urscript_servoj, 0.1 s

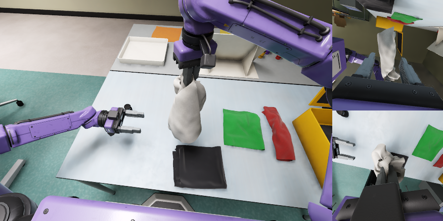R joints 112 22 94 90 -23 -128 92, 460 -30 374, 0 -1 -100, 42 -91 0, 8. L joints 73 73 74 109 21 -64 -107, 413 143 180, 0 -100 -3, 100 0 0, 61. Torso joints 719. Base. Head 6 54. Camera 123 7 685, 58 6 -81, 10 -100 0
servoj([1.9608, 0.3826, 1.6415, 1.5693, -0.4052, -2.2352, 1.6035]) # right
rq_move(233) # right
servoj([1.2769, 1.2824, 1.2882, 1.8970, 0.3655, -1.1113, -1.8711]) # left
rq_move(90) # left
set_torso([0.719])
set_base([0.000, 0.000, 0.0000])
set_head([0.0997, 0.9502])

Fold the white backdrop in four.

servoj([2.0100, 0.3665, 1.6421, 1.5249, -0.3346, -2.2815, 1.6139]) # right
rq_move(242) # right
servoj([1.2535, 1.2854, 1.3142, 1.8979, 0.3551, -1.1103, -1.8644]) # left
set_base([0.000, 0.000, -0.0002])
set_head([0.0997, 0.9512])
